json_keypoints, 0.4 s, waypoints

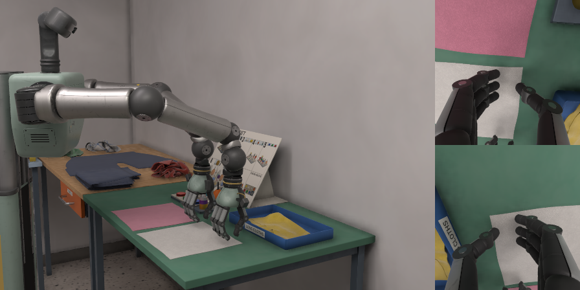R 655 -256 36, -4 -2 -100, -89 -46 5, 28, tips 0 -24 145, 23 22 147, 0 22 146, -23 22 147. L 564 -83 38, -4 -2 -100, 89 46 -5, 28, tips 0 24 145, 23 -22 147, 0 -22 147, -23 -22 146. Base. Camera 546 -1745 566, 5 98 -17, 100 -5 0
{"right": {"points": [660.6, -252.7, 156.1, 676.7, -244.5, 35.1, 634.2, -266.5, 37.4], "thumb": [0.0, -23.6, 144.8], "index": [23.0, 21.6, 146.6], "middle": [0.0, 22.0, 146.3], "ring": [-23.0, 22.3, 146.6]}, "left": {"points": [568.8, -80.1, 157.5, 585.0, -71.7, 36.5, 542.7, -93.8, 38.8], "thumb": [0.0, 23.7, 144.8], "index": [23.0, -22.0, 146.6], "middle": [0.0, -21.8, 146.9], "ring": [-23.0, -21.9, 146.5]}, "base": [0.0, 0.0, 0.000]}

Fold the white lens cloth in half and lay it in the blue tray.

{"right": {"points": [661.0, -251.6, 145.1, 677.3, -243.3, 24.1, 634.6, -265.3, 26.4], "thumb": [0.0, -24.0, 144.7], "index": [23.0, 21.7, 146.6], "ring": [-23.0, 22.1, 146.5]}, "left": {"points": [567.9, -80.9, 146.4, 584.2, -72.5, 25.4, 541.7, -94.7, 27.7], "thumb": [0.0, 23.8, 144.7], "index": [23.0, -22.1, 146.5], "middle": [0.0, -21.9, 146.8], "ring": [-23.0, -22.0, 146.4]}, "base": [0.1, -0.1, 0.000]}
